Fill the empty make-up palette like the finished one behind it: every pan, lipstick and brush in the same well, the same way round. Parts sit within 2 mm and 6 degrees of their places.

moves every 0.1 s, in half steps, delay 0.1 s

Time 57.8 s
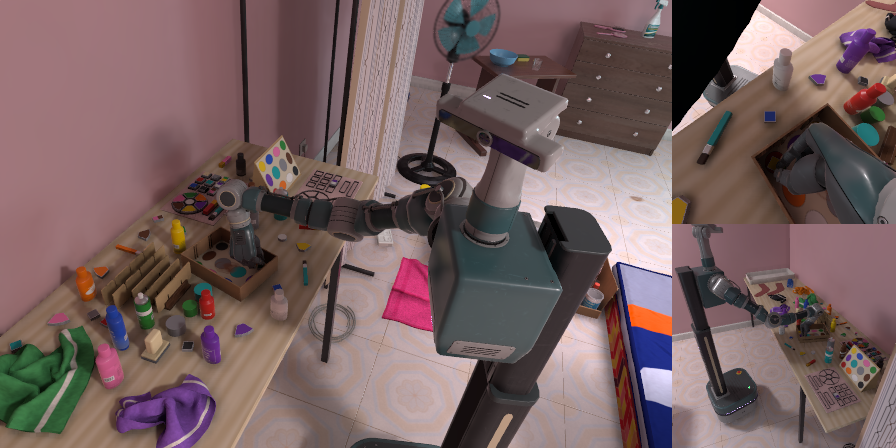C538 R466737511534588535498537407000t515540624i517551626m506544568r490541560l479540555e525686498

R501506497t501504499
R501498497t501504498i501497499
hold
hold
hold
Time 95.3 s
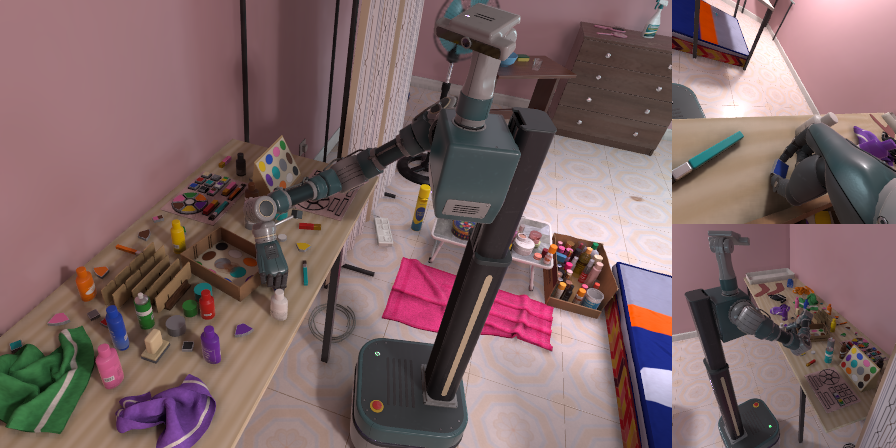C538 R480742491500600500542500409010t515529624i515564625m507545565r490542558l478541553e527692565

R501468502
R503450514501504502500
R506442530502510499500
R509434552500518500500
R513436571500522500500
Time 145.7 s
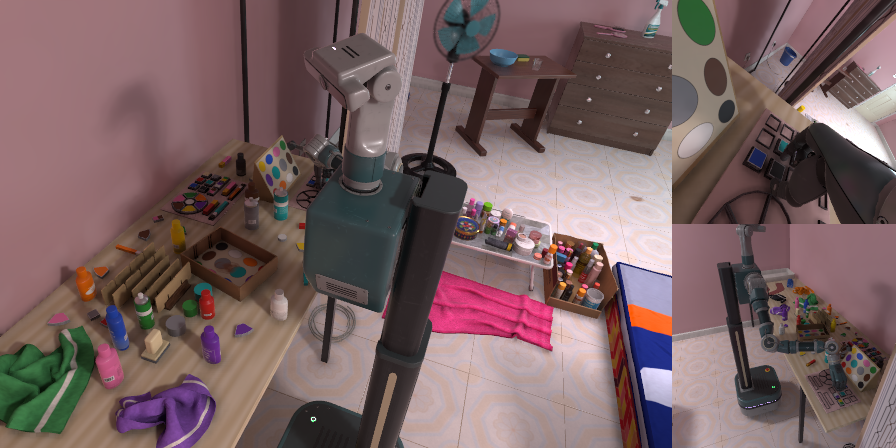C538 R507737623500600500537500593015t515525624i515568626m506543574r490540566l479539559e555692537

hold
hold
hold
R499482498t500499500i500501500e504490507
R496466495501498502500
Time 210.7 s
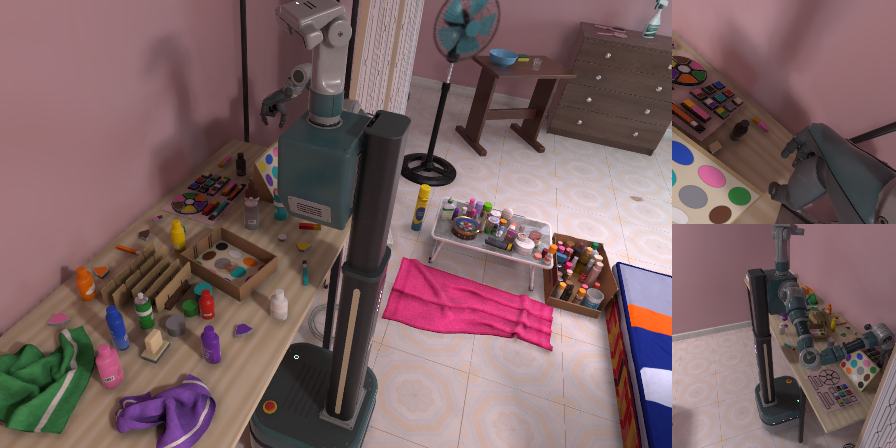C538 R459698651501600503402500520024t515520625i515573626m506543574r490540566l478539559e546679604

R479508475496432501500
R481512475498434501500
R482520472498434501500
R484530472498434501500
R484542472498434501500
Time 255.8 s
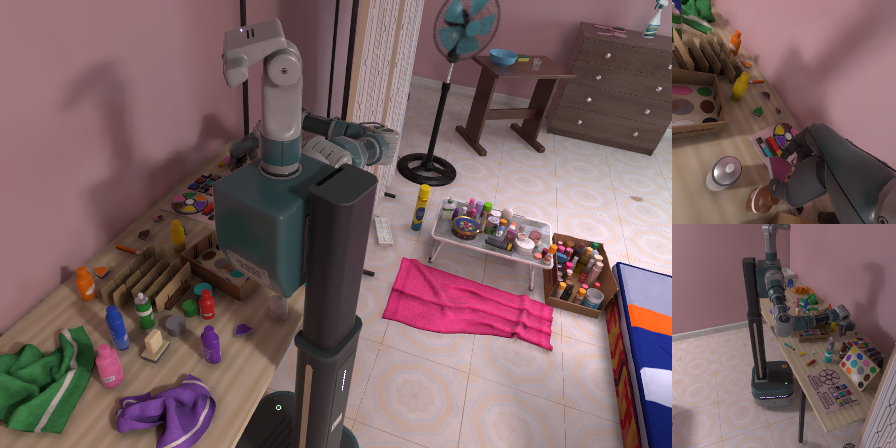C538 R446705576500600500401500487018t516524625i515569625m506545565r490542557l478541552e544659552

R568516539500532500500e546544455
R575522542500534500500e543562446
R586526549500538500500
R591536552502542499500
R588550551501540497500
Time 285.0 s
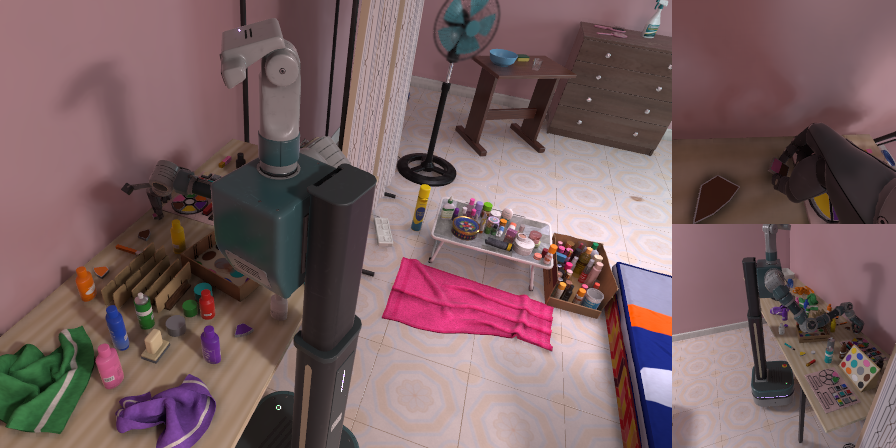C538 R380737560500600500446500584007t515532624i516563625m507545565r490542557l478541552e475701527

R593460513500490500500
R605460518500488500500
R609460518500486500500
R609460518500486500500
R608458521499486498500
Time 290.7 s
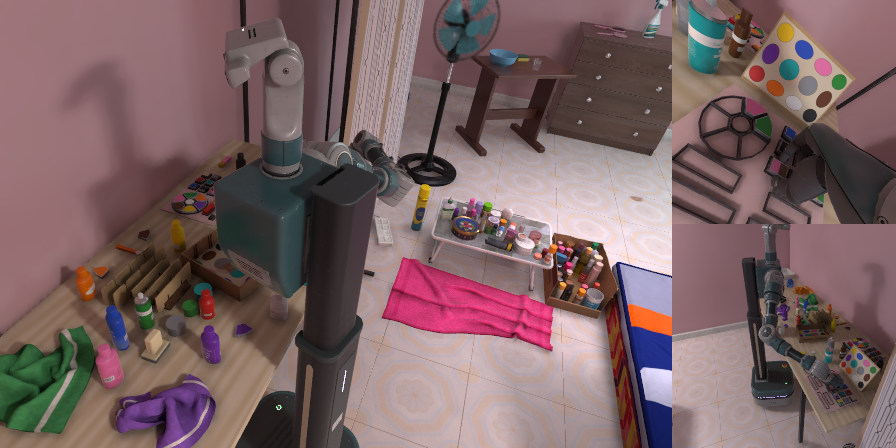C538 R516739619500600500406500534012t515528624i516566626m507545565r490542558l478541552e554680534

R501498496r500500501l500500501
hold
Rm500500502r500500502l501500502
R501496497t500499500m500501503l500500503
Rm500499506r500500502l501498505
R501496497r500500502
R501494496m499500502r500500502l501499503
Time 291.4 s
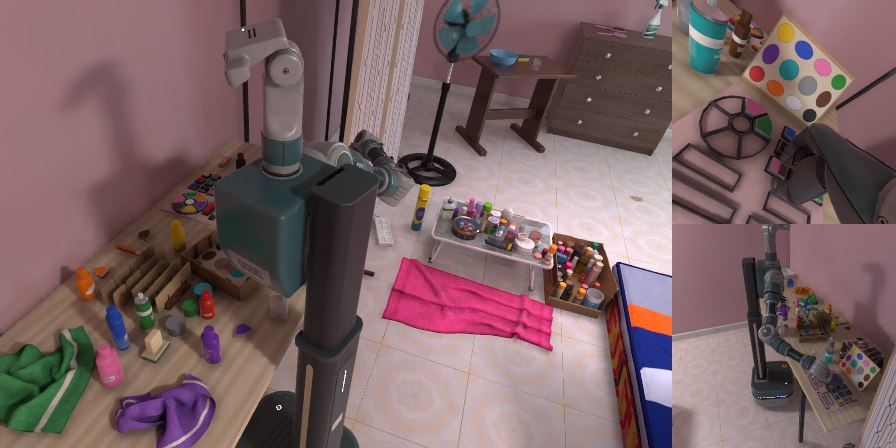C538 R516738619500600500406500534013t515527624i516566626m507545569r490542561l478540556e555680534

R499490496i499500500m499500502r500500502
R499486498m500500502r500500502l500500501
R499484498r500500502
R499488498m500500502
Rm500500501r500499501
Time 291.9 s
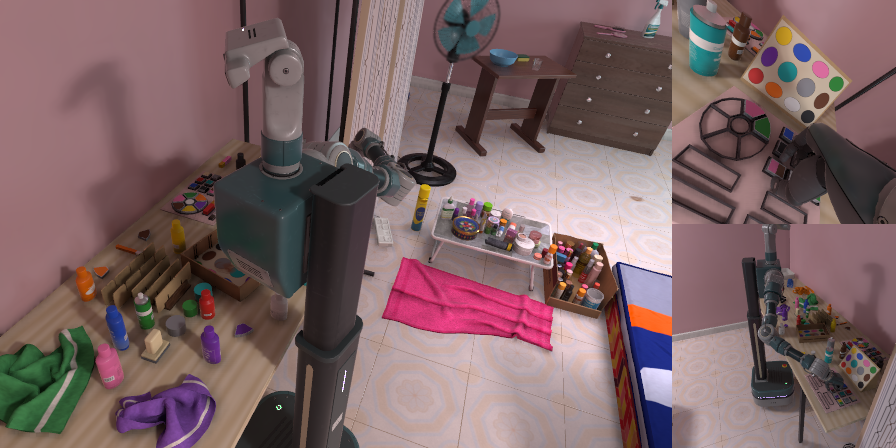C538 R517736619500600500406500534013t515527624i515566626m506544573r490542564l479539559e555679534

Rr500499501
hold
R501496496t500498500i500502500r500499501
R499484496t500493500i500507500
R496470495t500491500i500509500
R479458486500496500500
R458456474500494500500
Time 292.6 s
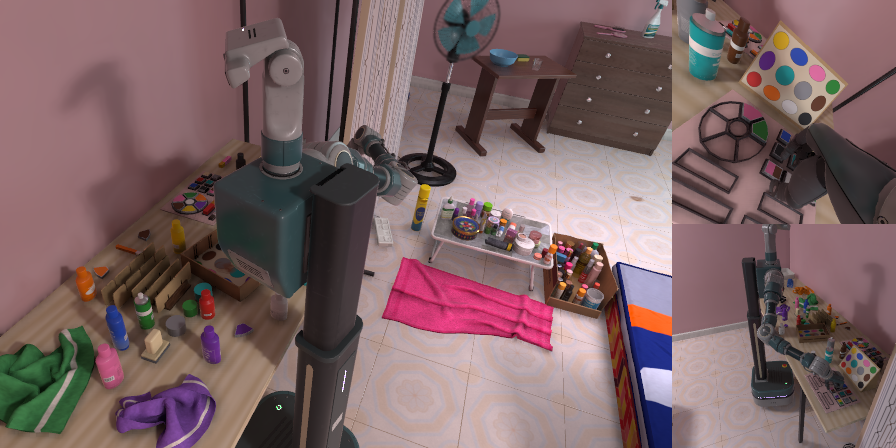C538 R516733619500600500406500534022t515521624i515573626m506544574r490540566l479539559e556678534

R434454461500490500500
R418454451500490500500
R409454448500488500500
R406454447499488503500
R406452447499486503500e495486516
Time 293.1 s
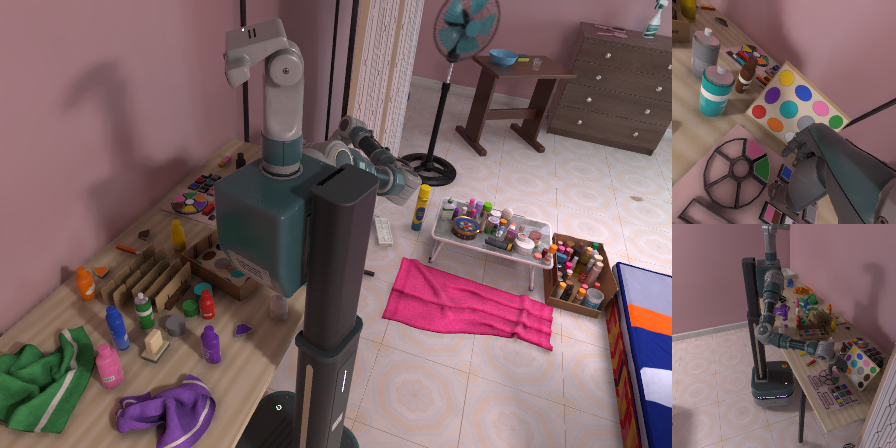C538 R500722610501600500404500526027t515518624i515576626m506544574r490540566l479539559e559677532

R406452445498486501500e494480521
R406452445500488500500e489478525
R406454445501490502500e484480528
R404464446501490502500
R403478444498488501500
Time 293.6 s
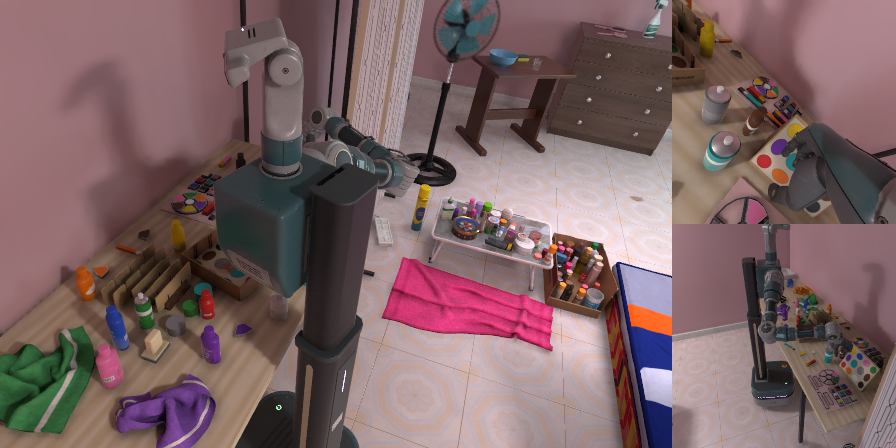C538 R476710596500600500401500516027t515518624i515576626m506544574r490540566l479539559e557672538

R401492442498488501500
R400504440501490502500
R398512441501492502500
R398514441501492502500
R398520441501492502500
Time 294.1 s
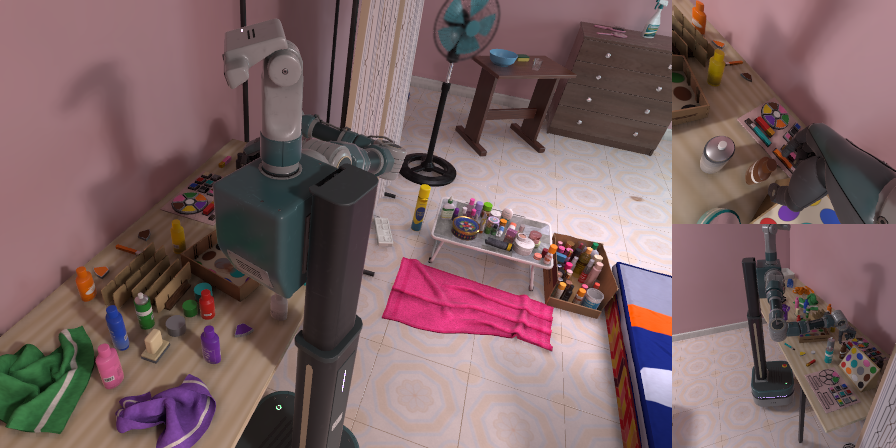C538 R451709582501600500400501507027t515518624i515576626m506544574r490540566l479539559e548667547

R398526441501492502500
R400528440501494502500
R401528442501494502500
R403528442501494502500
R403530442
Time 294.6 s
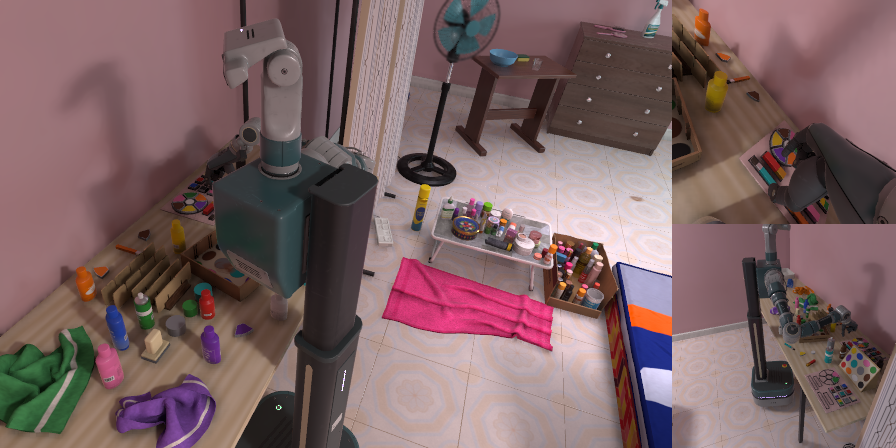C538 R425716568500600500400500501027t515518624i515576626m506544574r490540566l479539559e527681550

R403530442500496500500
R403530442
R403528442
R403528442501498502500
R408526444
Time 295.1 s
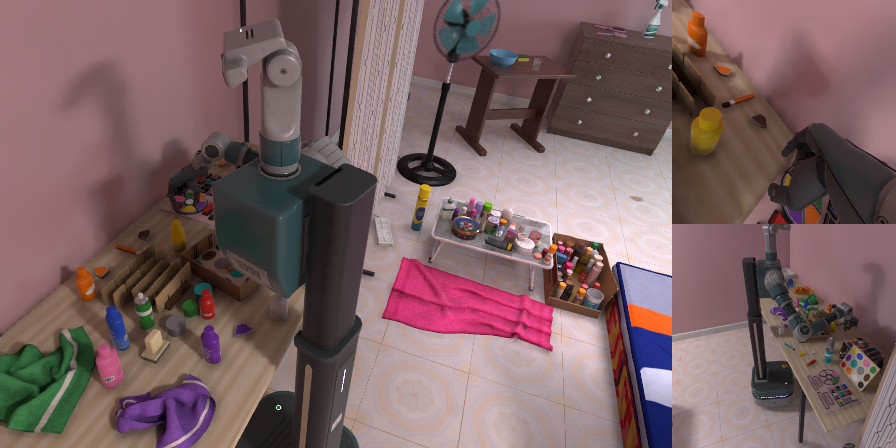C538 R400724554501600500400501498027t515518624i515576626m506544574r490540566l479539559e503692545

R413526447503498501500
R421524452
R432522459501498502500
R448522469
R465524476
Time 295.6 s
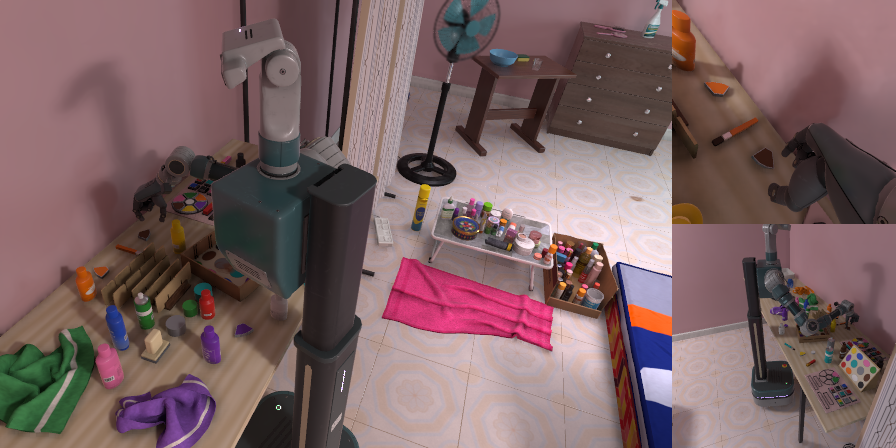C538 R378731542500600500400500496027t515518624i515576626m506544574r490540566l479539559e483695537

R480522485
R493520492
R499512496
R501506497
hold
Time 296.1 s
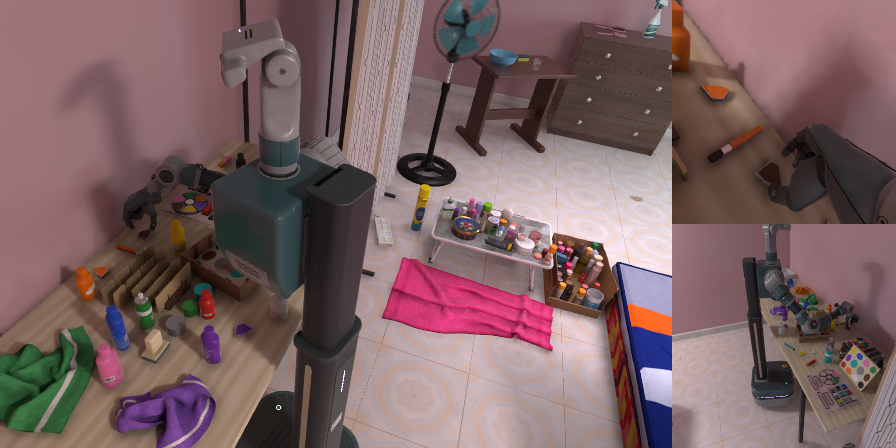C538 R373736539500600500400500496027t515518624i515576626m506544574r490540566l479539559e478697534

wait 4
R502498499
hold
hold
hold
R501500497500498500500
R503504497500494500500
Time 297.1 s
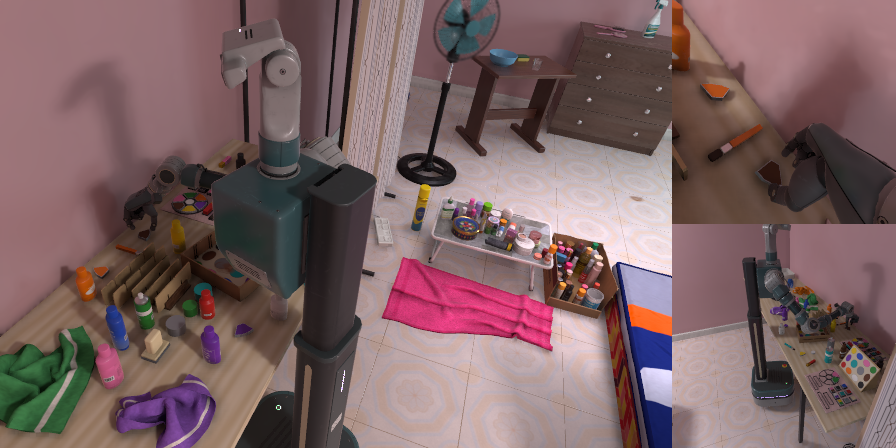C538 R373736540499600500400499496027t515518624i515576626m506544574r490540566l479539559e479697534

R505508496502492499500
R503510497502494499500
R501512497
R499512498
R501512497
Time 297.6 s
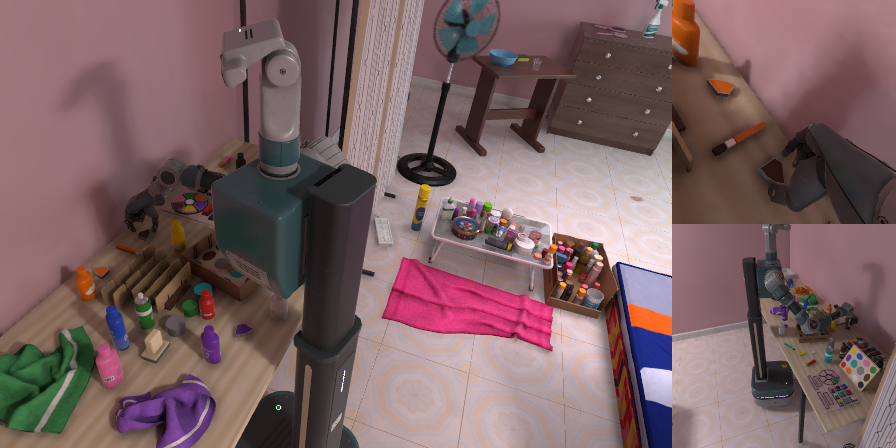C538 R374738539500600500400500492027t515518624i515576626m506544574r490540566l479539559e479697534

R501510497
R501510497
R499510498
R499510498
R501510497
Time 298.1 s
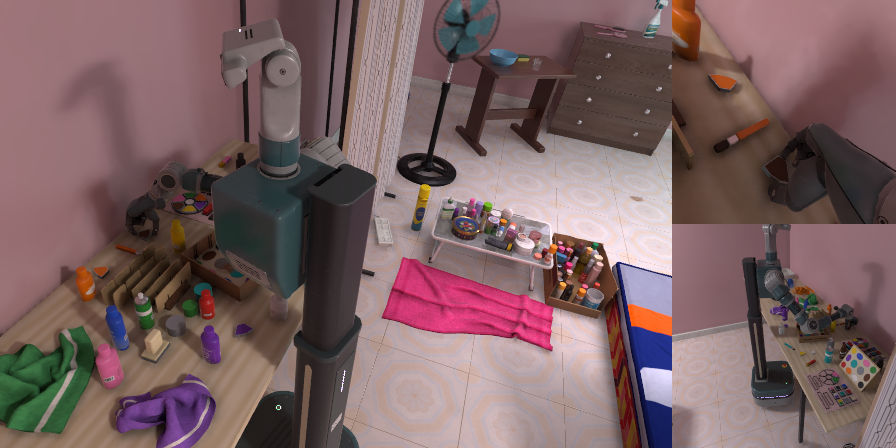C538 R374741539500600500400500492027t515518624i515576626m506544574r490540566l479539559e479697534

R501498497
hold
hold
hold
hold
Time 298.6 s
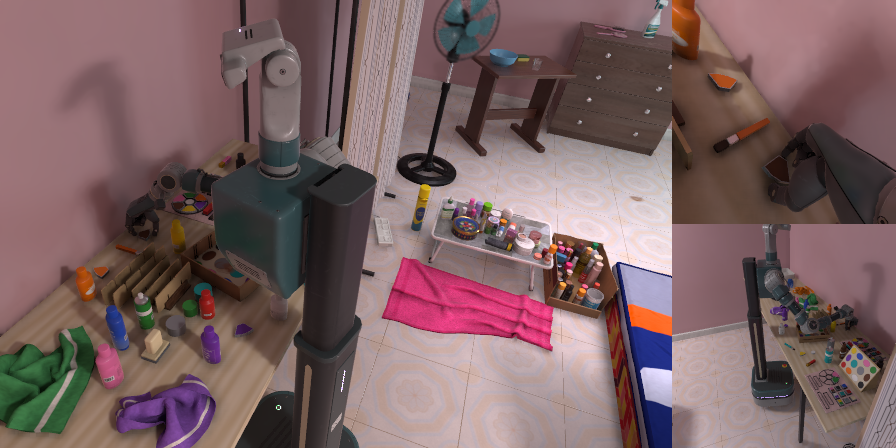C538 R374742539500600500400500492027t515518624i515576626m506544574r490540566l479539559e479697533

hold
R501498496t500503500i500497500
R502498493t500506500i500494500
Ri500494500
Rt500505500i500494500
Rt500504500i500494500
Rt501500500i500497500
Rt501504499i501494498m500500499r500501499l500500499
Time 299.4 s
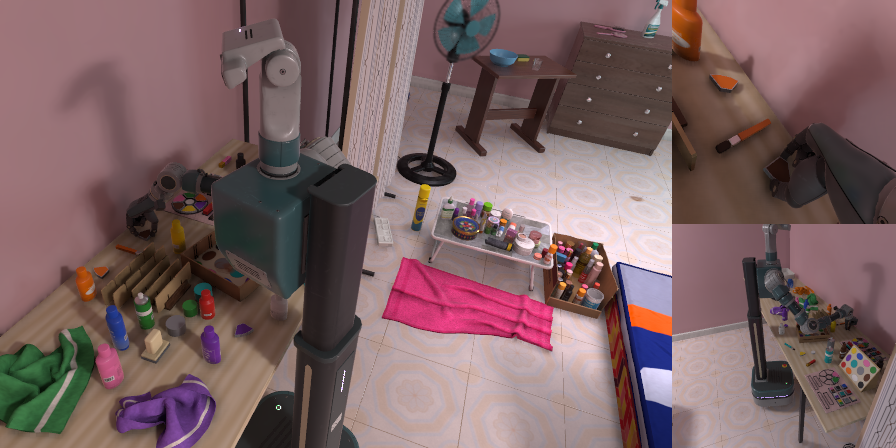C538 R374742539500600500400500492018t515524625i515569626m506544574r490540566l479539559e479698533

Rt501507499i501492498m500500497r500500497l501500497
Rt500509498i501492498
Rt500509498m500500497r500500497l501501497
Rm500500497r500500497
Rm500500497r500500497l500500498
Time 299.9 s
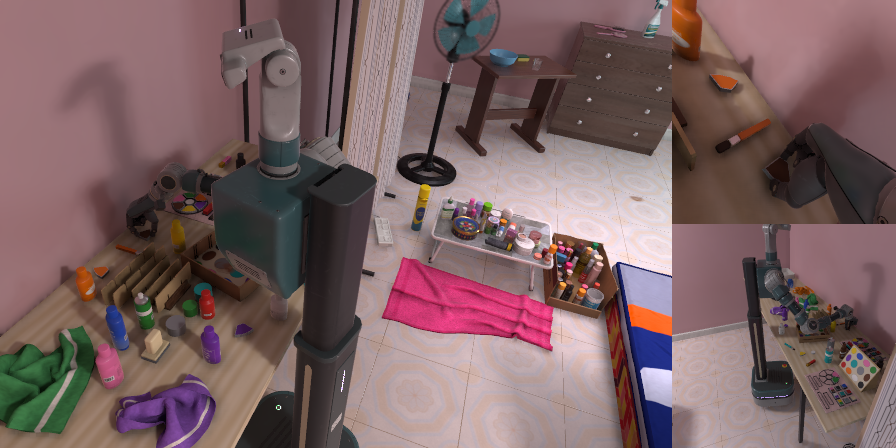C538 R374742539500600500400500492017t515524624i515568625m507544571r490540563l479539556e479698533

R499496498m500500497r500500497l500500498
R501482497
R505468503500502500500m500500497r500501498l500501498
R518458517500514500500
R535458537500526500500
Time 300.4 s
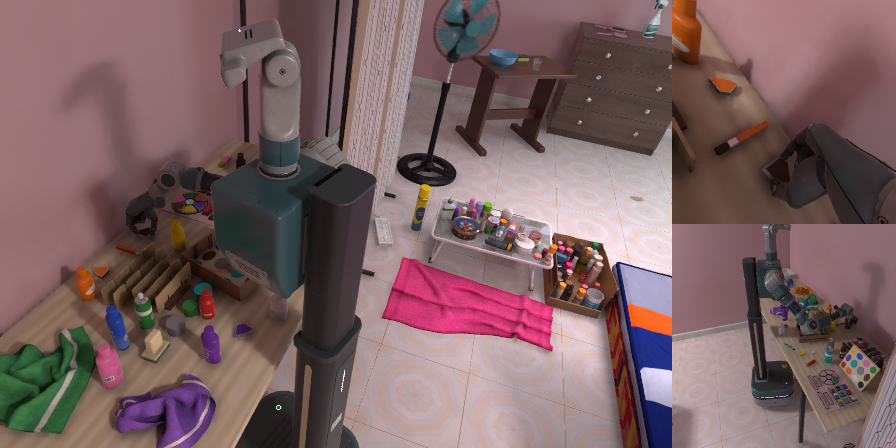C538 R374739539500600500400500492017t515524624i515568625m507544567r490540559l479540553e479697534

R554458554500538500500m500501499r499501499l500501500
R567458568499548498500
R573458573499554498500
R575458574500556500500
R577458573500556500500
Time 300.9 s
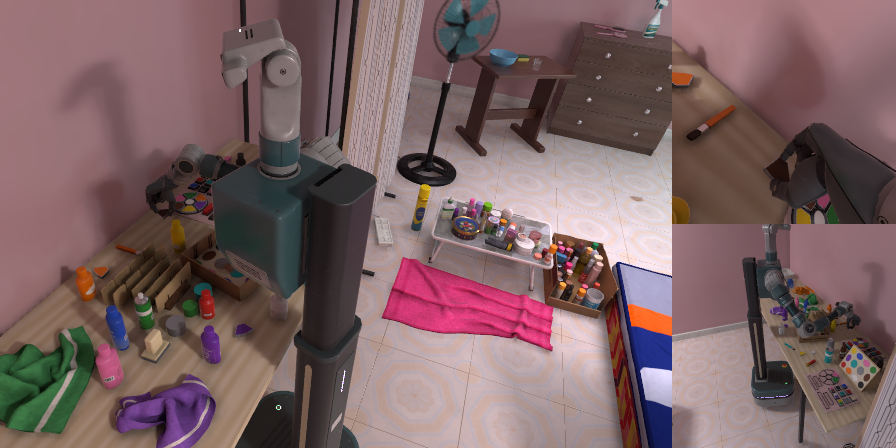C538 R388728553500600500404500527015t515526624i515566625m507545564r490541558l478541552e491697539

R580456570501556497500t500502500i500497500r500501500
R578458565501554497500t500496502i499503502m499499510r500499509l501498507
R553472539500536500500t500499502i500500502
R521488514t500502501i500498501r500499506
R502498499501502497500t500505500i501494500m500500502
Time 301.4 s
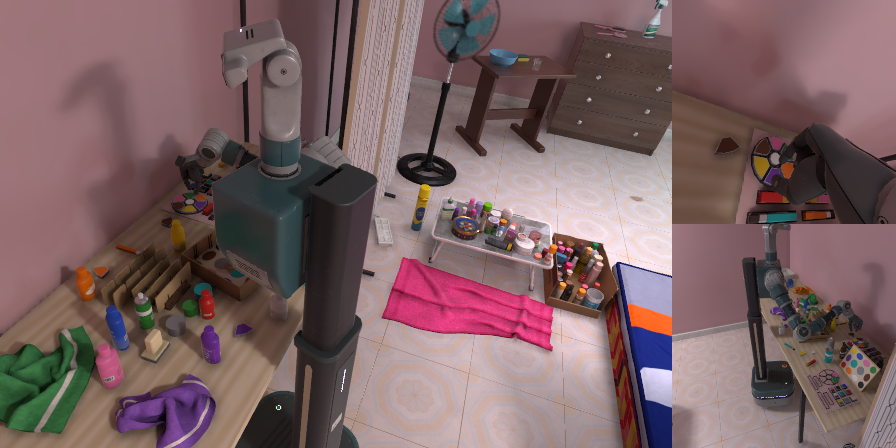C538 R406718570499600500425499566009t515529624i516563626m506543572r490540565l479539558e503695542

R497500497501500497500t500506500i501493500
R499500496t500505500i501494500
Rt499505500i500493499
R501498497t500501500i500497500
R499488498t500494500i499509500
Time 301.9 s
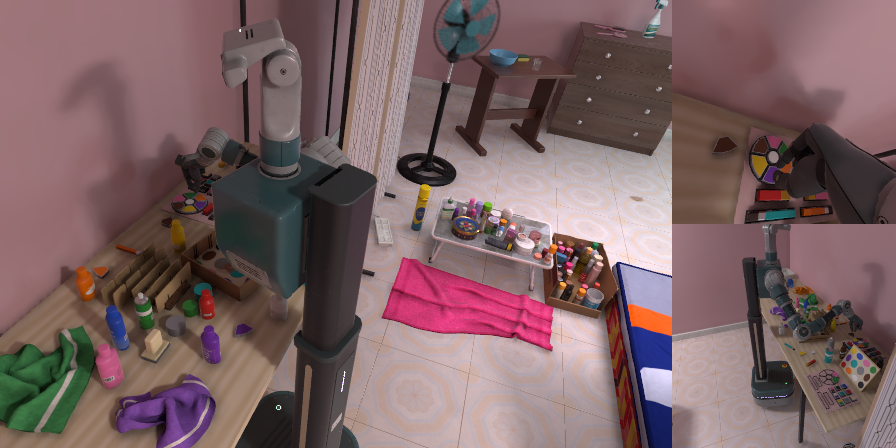C538 R406718570500600500426500567000t515537624i517553626m506544574r490540566l479539559e503695542

R499474496500498500500t500488500i498516500
R488478489500486500500t500484500i498521500
R474500479500468500500t500486500i499516500
R460526469500452500500
R454542463501442502500i500503499
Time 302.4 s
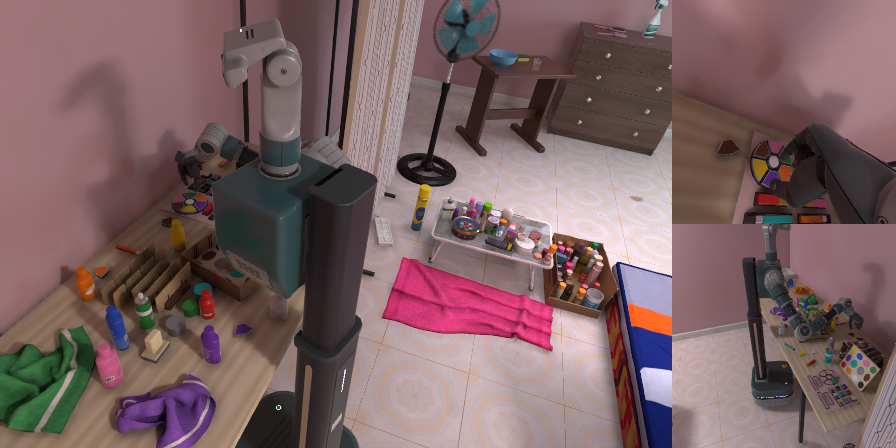C538 R404715569500600500419500559021t515522625i515573626m506544574r490540566l479539559e501694543

R449548460501438502500
R449550462501438502500
R454546465501442502500
R460540469501450502500
R468534475500460500500
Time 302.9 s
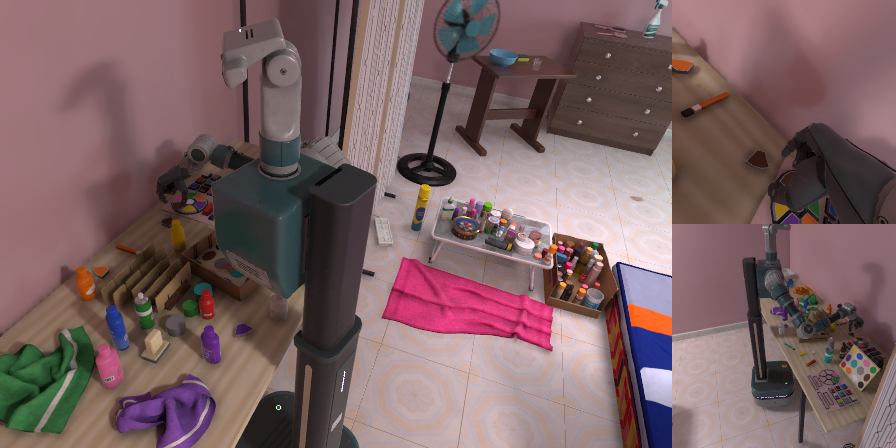C538 R391727560500600500401500511027t515518625i515576625m506544574r490540566l479539559e494693543

R477534480500470500500
R487530487500482500500
R495526491500492500500
R499512496
hold
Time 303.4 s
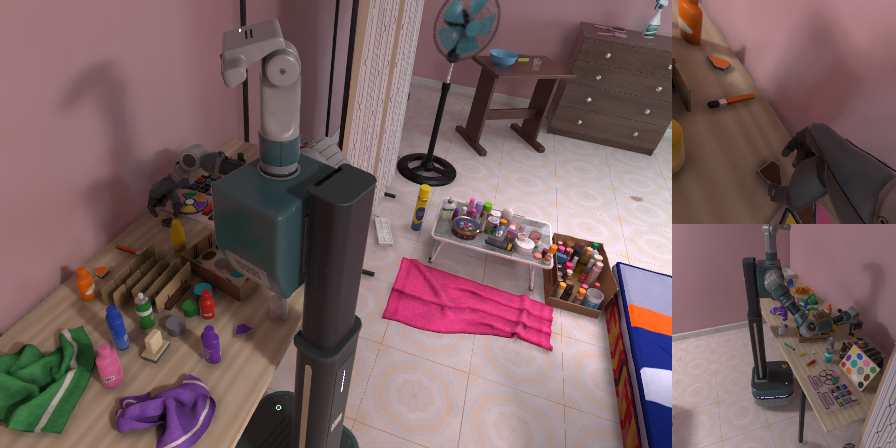C538 R386736556500600500401500487027t515518625i515576625m506543574r490540566l479539559e488693541

R501500497
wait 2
R502500499
R502504499
R503508501
R502510499
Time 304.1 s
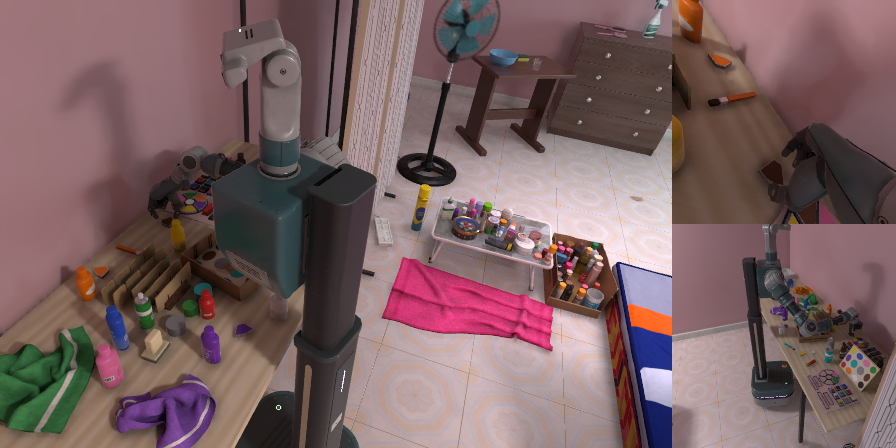C538 R386737556500600500401500487027t515518625i515576625m506544574r490540566l479539559e488694541

R501512497
R499512496
R499512498
R499510498
R501510497
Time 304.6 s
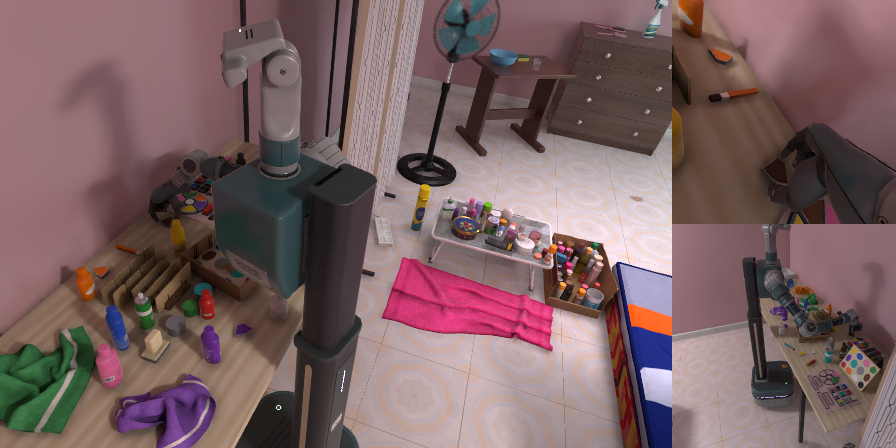C538 R386740556500600500401500487027t515518625i515576625m506544574r490540566l479539559e488695540

R501510497
R501510497
R501498497
hold
hold
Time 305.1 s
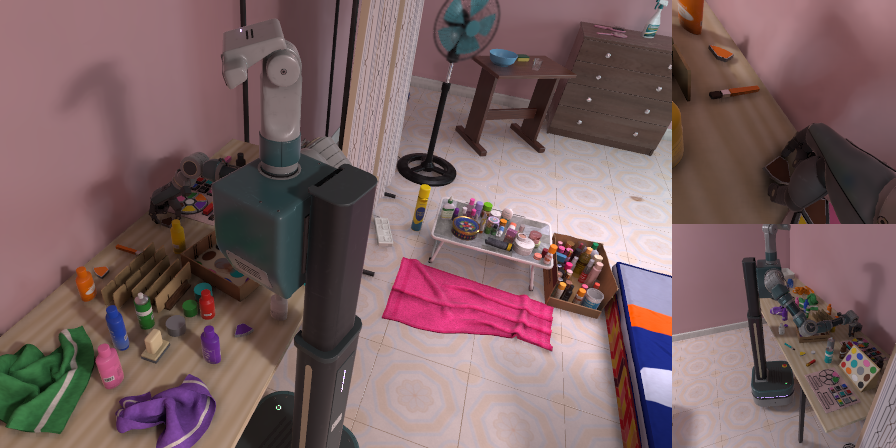C538 R386742556500600500401500487027t515518624i515576625m506543574r490540566l479539559e488695540

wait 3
Rt500502500
Rt500506500i500496500
R501496497t500506500
Rt500505500i500496500
R499498498t500504500i500496500
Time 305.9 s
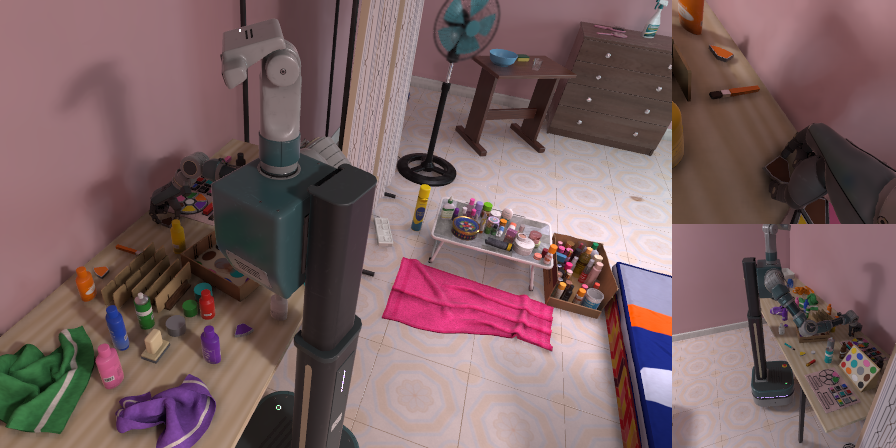C538 R386742556500600500401500487021t515523624i515573625m506543574r490540566l479539559e488695540

Rt500504500i500496500
Rt500501500i500498500
Rt500504499i500497499m500500499
Rt501507498i501493499m500500497r500500497l500500497
hold
R501498497m500500497r500500497
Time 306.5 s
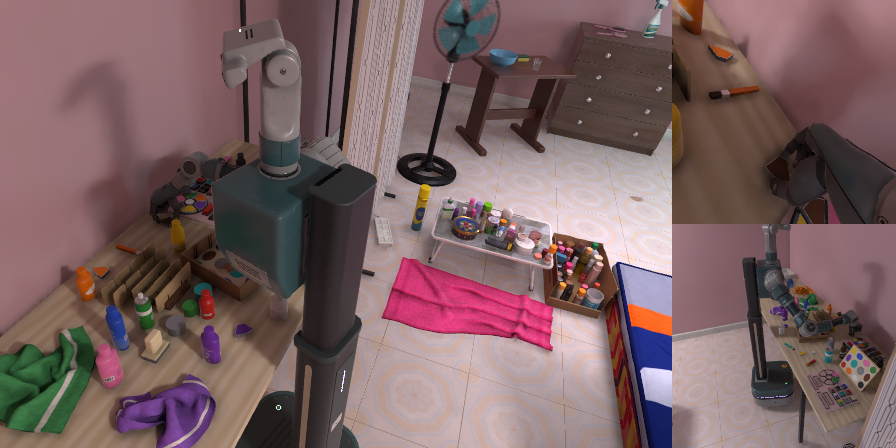C538 R386741556500600500401500487016t515526624i515571625m506543573r490540565l479539559e488695540

Rm500500497r500500497l501501498
R501496497m500500497l501501498
R501484497t500506499m500500497r500500497l501501498
R504468501501502502500m500500497r500501497l500500498
R516454511501514502500
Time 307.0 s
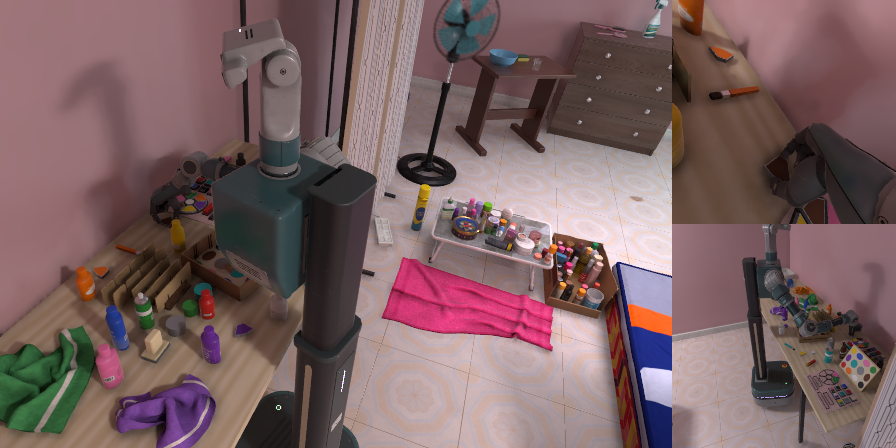C538 R386741556500600500401500487016t515526624i516570626m506543568r490540561l479540555e488695540

R533450525500528500500m500501498r500501498l500501498
R553448539499544498500
R567448549499556498500
R575450555500562500500
R577452554500564500500
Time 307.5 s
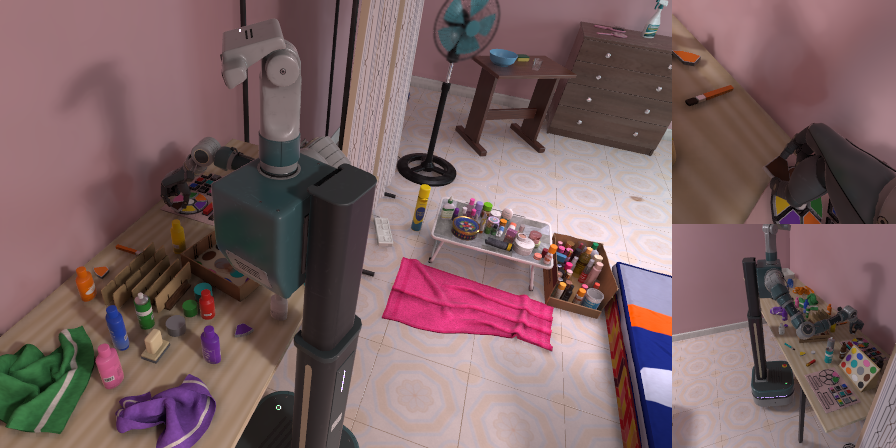C538 R396728564500600500401500516017t515526624i516570625m506544565r490541558l478541552e499693543

R578452552500566500500
R580452549499566498500
R583452548499566498500
R587452545499566498500
R589450540499566498500
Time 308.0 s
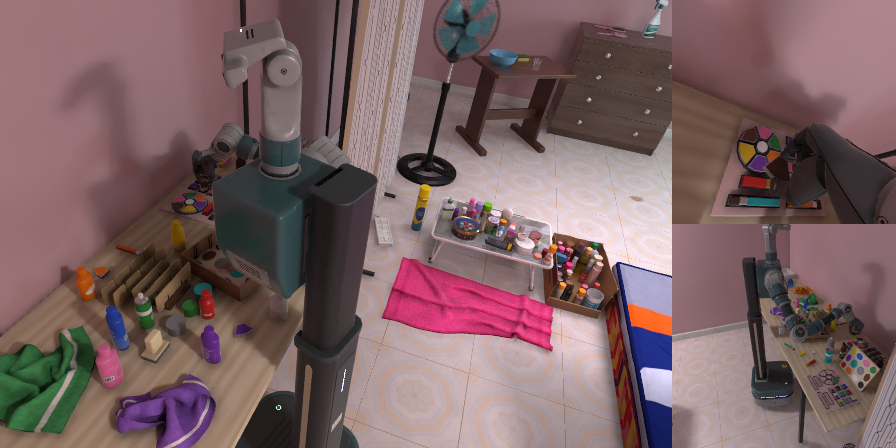C538 R416716578499600500426500567017t515526624i516570625m506544565r490541558l478541552e513691545

R590450537501566497500
R594450534501566497500
R596452529499566498500
R601454523499566498500
R602460521499564498500
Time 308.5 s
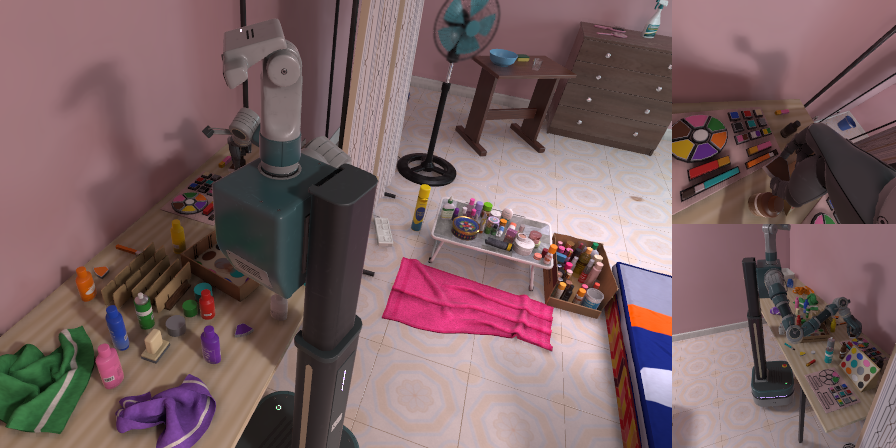C538 R440704588499600500475499597017t515526624i516570625m506544565r490541558l478541552e521689546

R602488517499564498500
R601520513499562498500
R595550508497558497500
R593566507497554497500
R590574504499552498500
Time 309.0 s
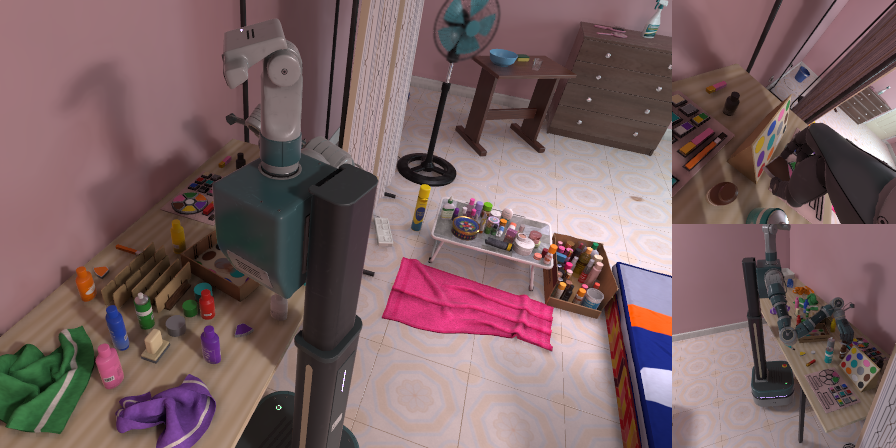C538 R465703592499600501529500596017t515526624i516570625m506544565r490541558l478541552e530690542

R587576503499550498500
R580574501499546498500
R570574500499540498500
R556570498499532498500
R544564498500526500500
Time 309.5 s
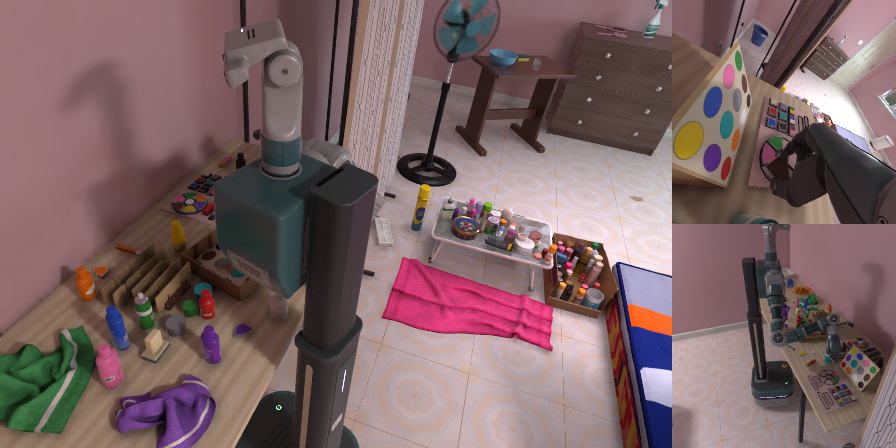C538 R486722594499600500565500576017t515526624i516570625m506544565r490541558l478541552e537697531

R531554498500518500500e508512479
R520544497500512500500e506506485
R510530499
R504520499
R501510497502500499500
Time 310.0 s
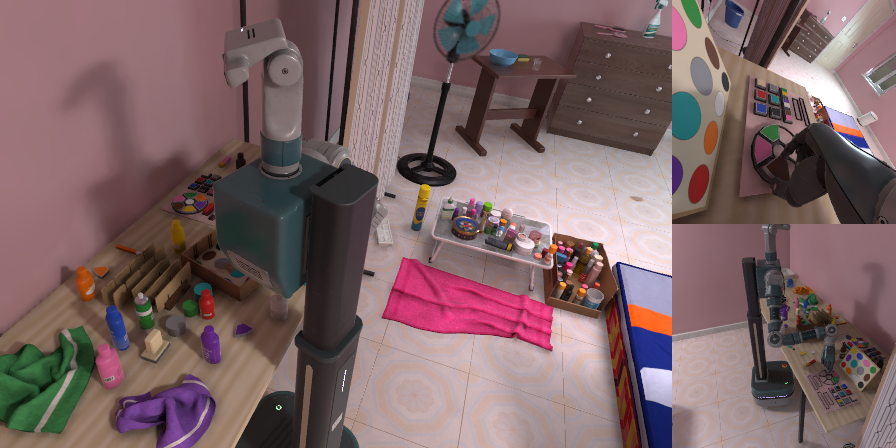C538 R493735594499600500576501565017t515526624i516570625m506544565r490541558l478541552e538700525

hold
hold
R499500498
hold
hold
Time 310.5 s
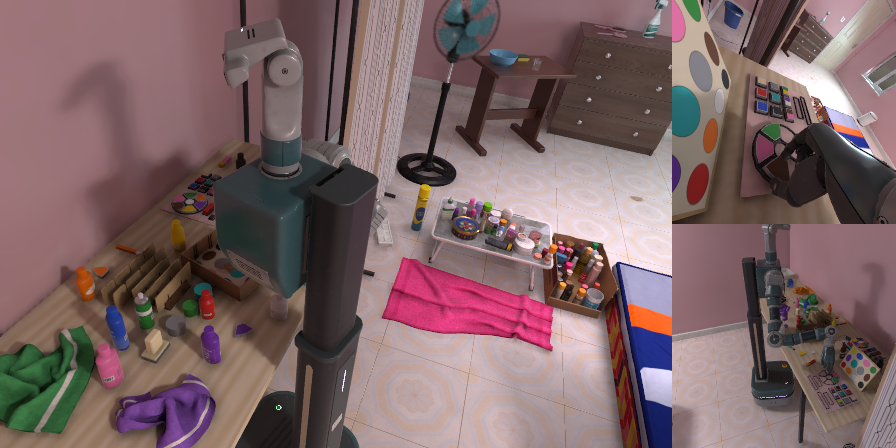C538 R493737594500600500576500565017t515526624i516570625m506544565r490541558l478541552e539701524

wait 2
R499500498500502500500
R499502498
R499504498500502500500t501506499i500493498r500501500
R501504497
R501504497
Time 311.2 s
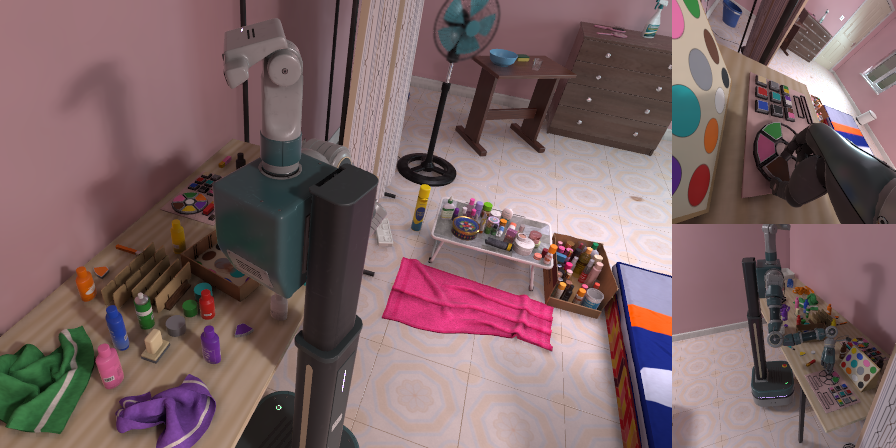C538 R493738594500600500577500564017t515526624i515570625m506544565r490542558l478541552e538701524

R501504497
hold
R499502498
hold
R501498497
R501498497
hold
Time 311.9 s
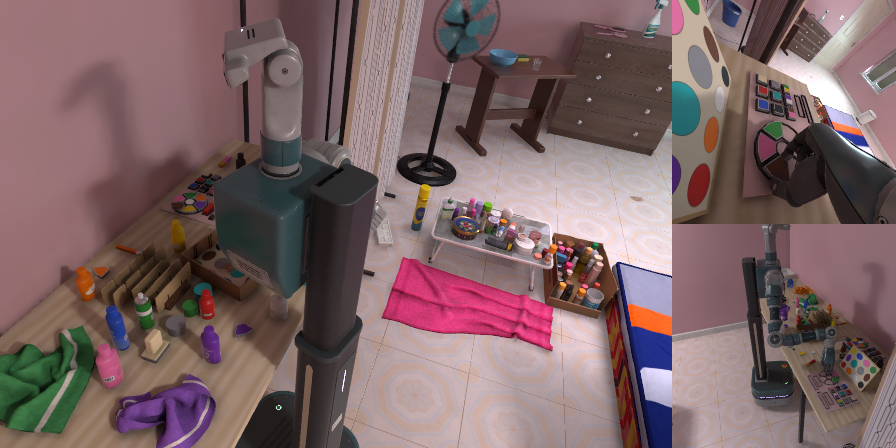C538 R493738594500600500577500564017t516525624i515570625m506544565r490542558l478541552e538701524

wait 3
Ri501495500
Rt500503500i500498500
Rt500499500i500500499
Rt500499500i500501500
Rt500498500i500502500
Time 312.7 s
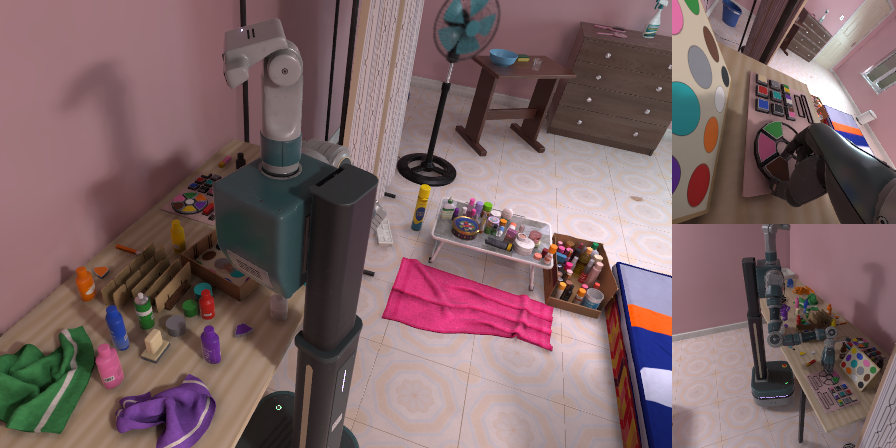C538 R493738594500600500577500564018t515524625i515571625m506544565r490542558l478541552e538701524

Rt500498500i500502500
hold
Rt500497500m500500502r500500502l500499502
Rm500499505r500500503l500498503
Rm500499507r500499504l501498503
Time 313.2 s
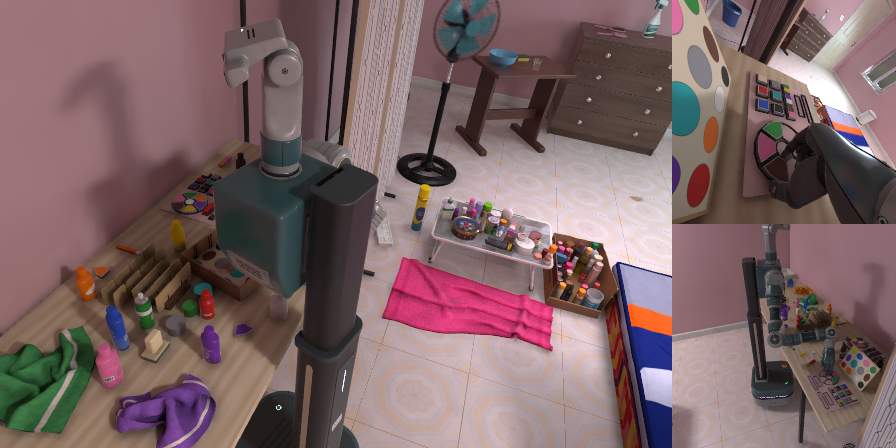C538 R493738594500600500577500564022t515521625i515573625m506544566r490542559l478541553e538701524

Ri500501501r500500503l501498503
R499496498r500500502l501499503
Rm500500502r500500502l500500502
R499496498m500500502r500500502l500500502
R501496497
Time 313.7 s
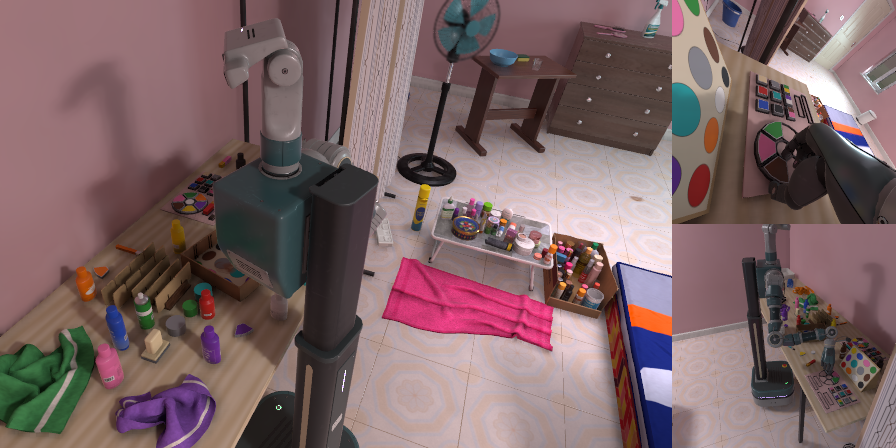C538 R493738594500600500577500564024t515520625i515574626m506543573r490541563l479539558e538701524

R501494497r500499502
R501492497l500501501
R499488498
R499486498
R499488498
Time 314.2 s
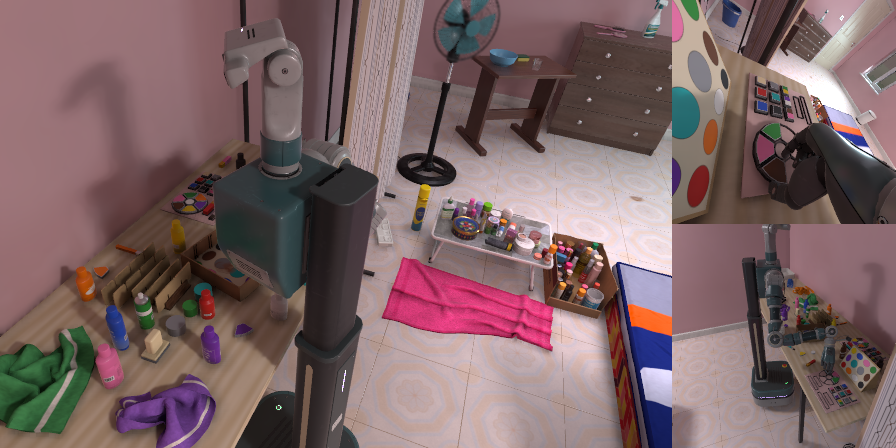C538 R493736594500600500577500564024t515520625i515574626m506543574r490541566l479539559e538701525

hold
hold
hold
R501484496t500497500i500502500
R499466496499498498500
R490446495499490498500
